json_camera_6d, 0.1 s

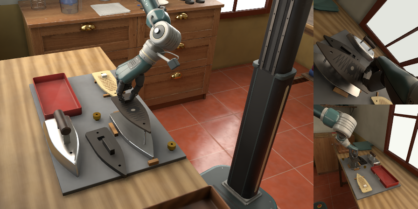R -88 -20 1023, -13 76 64, -90 18 -39, 3, tips 13 38 123, 15 65 125, 7 46 62, -10 43 56, -22 42 50. Base. Camera 669, 5 -83 -55
{"arm": {"position": [-0.088, -0.020, 1.023], "rotation": [0.408, 0.630, -0.661, -0.904, 0.178, -0.388], "gripper": 0.003, "thumb": [0.013, 0.038, 0.123], "index": [0.015, 0.065, 0.125], "middle": [0.007, 0.046, 0.062], "ring": [-0.010, 0.043, 0.056], "little": [-0.022, 0.042, 0.050]}, "base": [0.000, 0.000, 0.000]}

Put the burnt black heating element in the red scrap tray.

{"arm": {"position": [-0.104, -0.028, 1.032], "rotation": [0.407, 0.632, -0.660, -0.904, 0.177, -0.389], "gripper": 0.000, "thumb": [0.021, 0.078, 0.098], "index": [0.026, 0.018, 0.095], "middle": [0.007, 0.046, 0.062], "ring": [-0.010, 0.043, 0.056], "little": [-0.021, 0.042, 0.050]}, "base": [0.000, 0.000, 0.000]}
